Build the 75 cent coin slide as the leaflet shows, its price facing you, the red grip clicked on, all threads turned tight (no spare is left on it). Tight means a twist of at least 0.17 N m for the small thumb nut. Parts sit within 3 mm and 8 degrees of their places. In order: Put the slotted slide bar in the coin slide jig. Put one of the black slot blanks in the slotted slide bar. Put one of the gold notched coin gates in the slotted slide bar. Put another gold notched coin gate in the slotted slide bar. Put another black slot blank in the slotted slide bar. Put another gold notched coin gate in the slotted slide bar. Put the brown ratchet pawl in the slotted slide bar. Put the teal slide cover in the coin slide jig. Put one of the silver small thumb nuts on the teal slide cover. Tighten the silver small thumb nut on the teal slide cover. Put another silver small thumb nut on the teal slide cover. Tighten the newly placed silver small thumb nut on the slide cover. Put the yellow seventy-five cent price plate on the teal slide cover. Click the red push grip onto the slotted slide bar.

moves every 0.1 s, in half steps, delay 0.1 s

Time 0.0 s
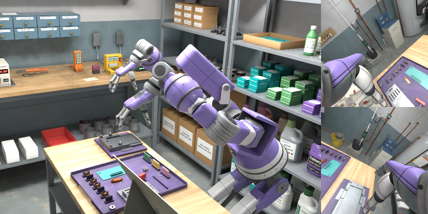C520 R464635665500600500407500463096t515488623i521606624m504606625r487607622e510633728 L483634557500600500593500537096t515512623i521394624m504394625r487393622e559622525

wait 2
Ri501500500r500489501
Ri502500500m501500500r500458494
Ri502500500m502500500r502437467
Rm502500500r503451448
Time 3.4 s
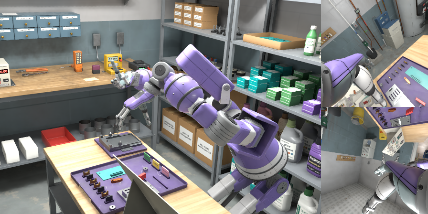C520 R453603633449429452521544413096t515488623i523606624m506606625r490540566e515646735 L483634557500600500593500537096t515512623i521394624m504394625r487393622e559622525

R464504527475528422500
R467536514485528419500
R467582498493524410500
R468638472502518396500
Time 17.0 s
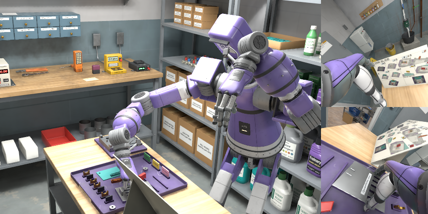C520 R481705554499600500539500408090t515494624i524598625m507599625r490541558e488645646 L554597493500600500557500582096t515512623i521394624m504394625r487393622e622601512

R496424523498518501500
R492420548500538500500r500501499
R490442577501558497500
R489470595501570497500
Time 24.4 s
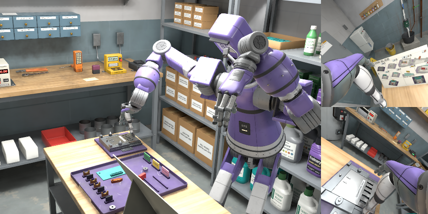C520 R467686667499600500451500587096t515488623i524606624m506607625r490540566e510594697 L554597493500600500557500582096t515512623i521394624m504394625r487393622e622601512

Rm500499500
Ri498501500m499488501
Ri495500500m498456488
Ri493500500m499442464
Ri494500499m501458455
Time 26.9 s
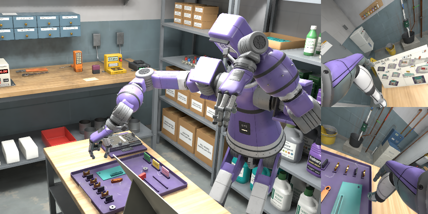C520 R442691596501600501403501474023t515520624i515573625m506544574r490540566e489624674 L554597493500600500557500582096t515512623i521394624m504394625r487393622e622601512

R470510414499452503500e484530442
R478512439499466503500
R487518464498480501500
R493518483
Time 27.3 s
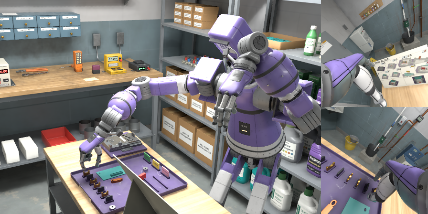C520 R436694579500600501416500445025t515519624i515575625m506543574r490540566e486632660 L554597493500600500557500582096t515512623i521394624m504394625r487393622e622601512

R497512495498496501500
hold
R499500503500500500500
hold
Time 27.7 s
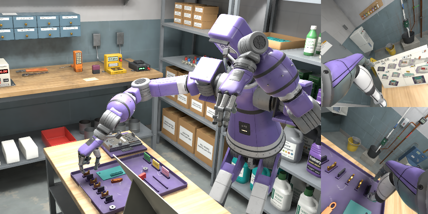C520 R436696578500600500417500444025t515519624i515575625m506543574r490540566e486633660 L554597493500600500557500582096t515512623i521394624m504394625r487393622e622601512

R500500500
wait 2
R497516499
R497530499497498499500
R500532500
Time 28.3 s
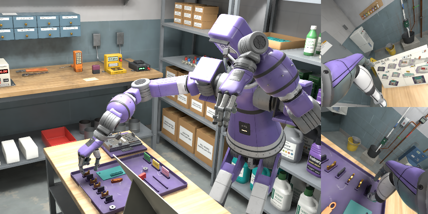C520 R435699578500600500418500443025t515519624i515575625m506543574r490540566e486634659 L554597493500600500557500582096t515512623i521394624m504394625r487393622e622601512

R500524500
R500514500
hold
hold
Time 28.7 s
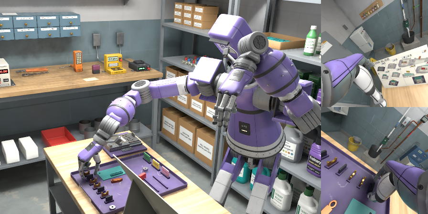C520 R436702578500600499418500443025t515519624i515575625m506543574r490540566e486636659 L554597493500600500557500582096t515512623i521394624m504394625r487393622e622601512

Rt500503500i500497500
Rt500505500i500495500
Ri500495500
Rt500504500i500495500
Rt500503500i500495500
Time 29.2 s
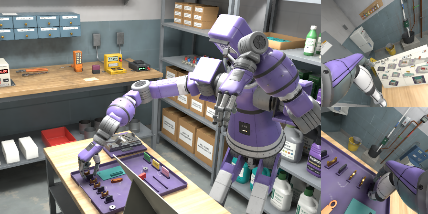C520 R436702578500600499418500443018t515524624i515570625m506543574r490540566e486636659 L554597493500600500557500582096t515512623i521394624m504394625r487393622e622601512

Rt500503500i500495500
Rt500503500i500495500
Ri500496499
Rt500510498i501489497m500500498r500500498
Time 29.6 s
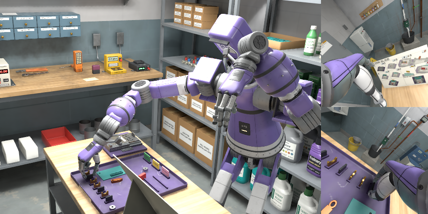C520 R436702578500600499418500443014t515526624i515566626m506543574r490540566e486636659 L554597493500600500557500582096t515512623i521394624m504394625r487393622e622601512

Rt501518495i502482494m500500497r500500497
Rt502521493i503480493m500500497r500500497
Rt502522493i503479493m500500497r500500497
Ri504479493m500500497r500500497
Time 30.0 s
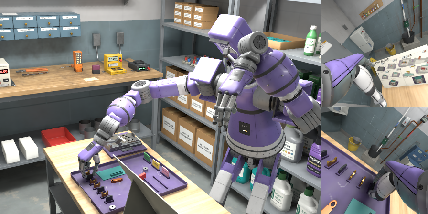C520 R435702578500600499418500443012t515528624i515565625m506544571r490540563e486636659 L554597493500600500557500582096t515512623i521394624m504394625r487393622e622601512

Rm500500497r500500497
Rm500500497r500500497
R500496500
R500484500m500500497r500501497
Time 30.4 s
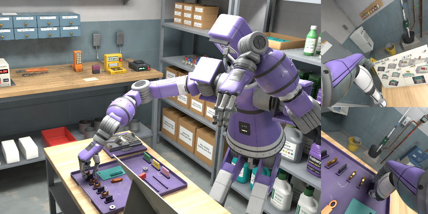C520 R436702578500600499418500443012t515528624i517565626m506544567r490540559e486635659 L554597493500600500557500582096t515512623i521394624m504394625r487393622e622601512

R501468502
R509448520502500499500m500500497
R520436544t503521493m500501498r500501499
R531446577503502496500
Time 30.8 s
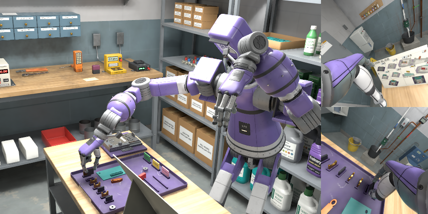C520 R437692582500600500418500443012t515528624i517565626m506544564r490542557e487630665 L554597493500600500557500582096t515512623i521394624m504394625r487393622e622601512

R544468599503502494500
R549482612503502494500
R551490616503502494500
R550492614503504494500
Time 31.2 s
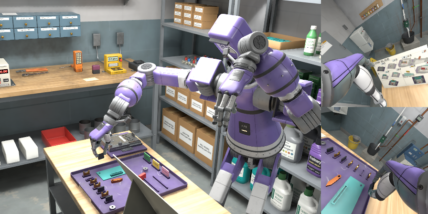C520 R447687604503600502417504445012t515528624i517565626m506545563r490542556e494615683 L554597493500600500557500582096t515512623i521394624m504394625r487393622e622601512

R550492614503504494500e557418566
R551494616503502494500t504520494r500501499e563422559
R550494614503502494500e567424550
R550494614503504494500e569426542
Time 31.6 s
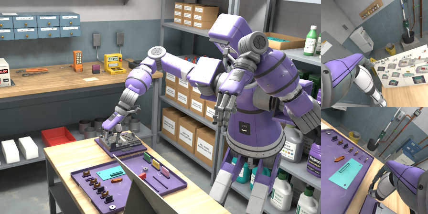C520 R457686628506600504416507446012t516528624i517565626m506545563r490543555e507598696 L554597493500600500557500582096t515512623i521394624m504394625r487393622e622601512

R551494616505504493500e571428534
R549494612503502494500
R548500606503502494500
R538510589
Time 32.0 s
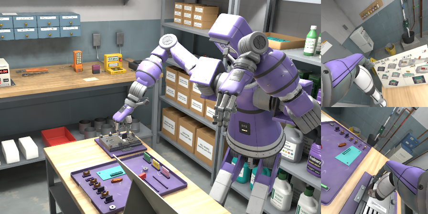C520 R467685651510599506415512448012t517528624i517565626m506545563r490543555e521584701 L554597493500600500557500582096t515512623i521394624m504394625r487393622e622601512

R530522566503502496500
R515530535
R505532513
R501522502
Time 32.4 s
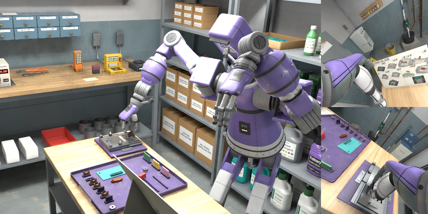C520 R471690660512599506415513449012t517528624i517565626m506545563r490543555e524584703 L554597493500600500557500582096t515512623i521394624m504394625r487393622e622601512

hold
hold
hold
hold
R498506501503502501500
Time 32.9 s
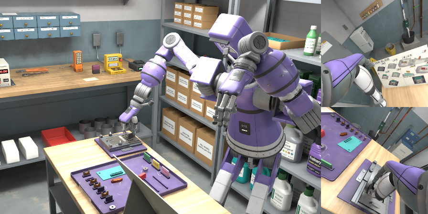C520 R472691660512599507415514449012t517528624i517565626m506545563r490543555e523585703 L554597493500600500557500582096t515512623i521394624m504394625r487393622e622601512

R497512502504502500500
R498514501
R500512500
hold
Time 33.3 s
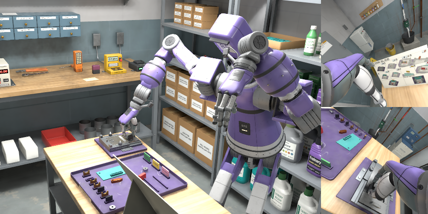C520 R471693660512599508414515450012t517528624i517565626m506545563r490543555e523588704 L554597493500600500557500582096t515512623i521394624m504394625r487393622e622601512

R502502499
R500500500
R497500502
R494500501
R496502497501500502500
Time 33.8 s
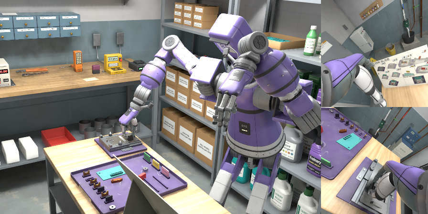C520 R471694660512599508414515450012t517528624i517565626m506545563r490543555e522588704 L554597493500600500557500582096t515512623i521394624m504394625r487393622e622601512

R500504500498500505500
R503504501494500510500
R504504503492500511500
R504506500494500510500
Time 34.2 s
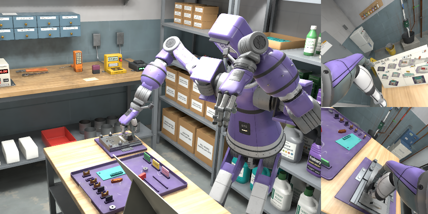C520 R471695660507600506414509450012t517527624i517564626m506545563r490543555e527593708 L554597493500600500557500582096t515512623i521394624m504394625r487393622e622601512

R502504499497500506500
R500502500
hold
hold
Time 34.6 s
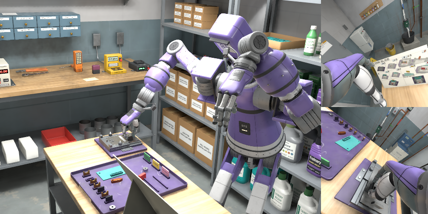C520 R471695660504600504414505450012t517527624i517564626m506545563r490543555e529596710 L554597493500600500557500582096t515512623i521394624m504394625r487393622e622601512

R501504502497500504500
R504506503495500507500t501516496i501484495
R503506501t500506499i500495499
R500502500t500499500i500501500
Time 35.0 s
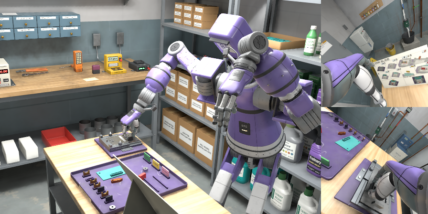C520 R472696660500600502414501450013t516527624i516564626m506545563r490543555e532599712 L554597493500600500557500582096t515512623i521394624m504394625r487393622e622601512

R497500499t500499500i501501500
R496498497t500499500i501502500
R499496498t500498500i500502500
R500496500t500496500i500505500m500500502r500499502
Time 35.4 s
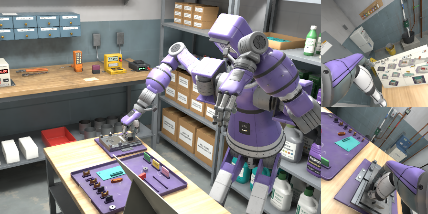C520 R471696660500600502413501450016t516524625i517566626m506545563r490543555e531599712 L554597493500600500557500582096t515512623i521394624m504394625r487393622e622601512

Ri499504500m500499505r500499505
Rt499499500i499503500m500498507r500497506
Rm500499507r500498506
Ri499501500m500500505r500499505
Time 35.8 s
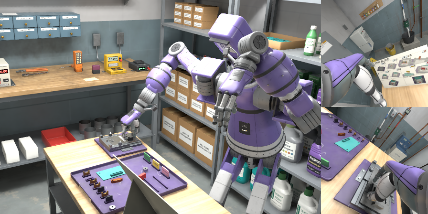C520 R471696660500600502413501450021t516521625i516571626m506543569r490541561e531598712 L554597493500600500557500582096t515512623i521394624m504394625r487393622e622601512

R500496500m500501503r500500504
R497478495
R491460484m500500501
R474462453498500501500m500500501
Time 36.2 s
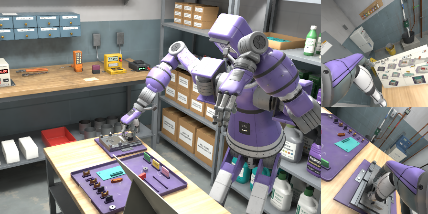C520 R471694660500600502413501450021t515522625i515572626m506544573r490540565e531597712 L554597493500600500557500582096t515512623i521394624m504394625r487393622e622601512

R456476417498498501500
R443492397
R440502392500496500500t500498500i500502500
R440506392e414556452
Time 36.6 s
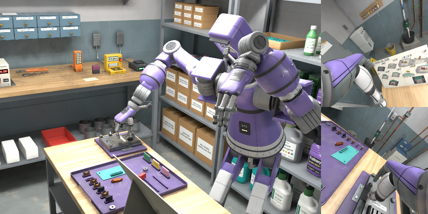C520 R461688643500600501414501449021t515522625i515572626m506543574r490540566e516600704 L554597493500600500557500582096t515512623i521394624m504394625r487393622e622601512

R444508394499498503500e423558449
R443506392499496503500t500499500
R444508394498496501500
R441506393
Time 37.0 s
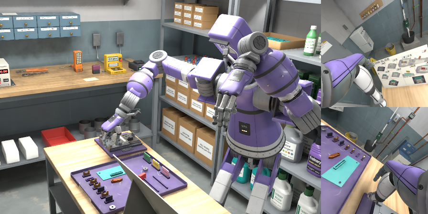C520 R451690623500600501415501447024t515520625i515574626m506544574r490540566e504609695 L554597493500600500557500582096t515512623i521394624m504394625r487393622e621601512

R442508395499498503500
R442508395499498503500
R446510402499498503500
R454510418498498501500e468534422
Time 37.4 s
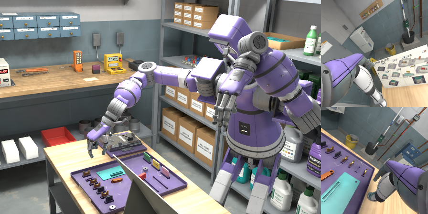C520 R437692598500600500416500445024t515520625i515574626m506544574r490540566e489622673 L554597493500600500557500582096t515512623i521394624m504394625r487393622e621601512

R465512437499498503500e478520436
R478516460
R488522479
R493516492
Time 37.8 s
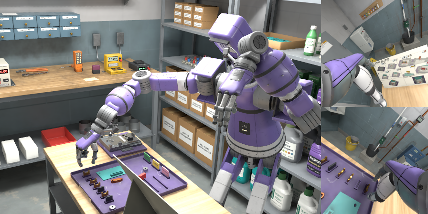C520 R431695586500600500417500444024t515520625i515574626m506544574r490540566e486626663 L554597493500600500557500582096t515512623i521394624m504394625r487393622e622601512

hold
hold
hold
hold
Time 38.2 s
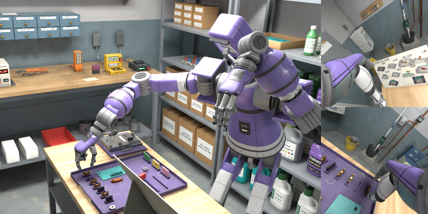C520 R430696585499600500417499445024t515520625i515574626m506544574r490540566e486626663 L554597493500600500557500582096t515512623i521394624m504394625r487393622e622601512

R500514500499500498500
R500528500
R500532500
R500524500
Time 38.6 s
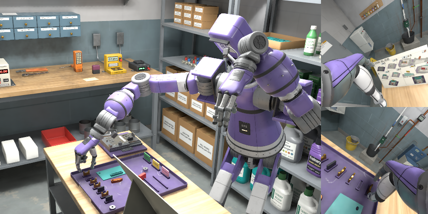C520 R430701585500600500417500445024t515520625i515574626m506544574r490540566e486628662 L554597493500600500557500582096t515512623i521394624m504394625r487393622e622601512

R500514500
hold
hold
Rt500503500i500496500
Rt500506500i500494500
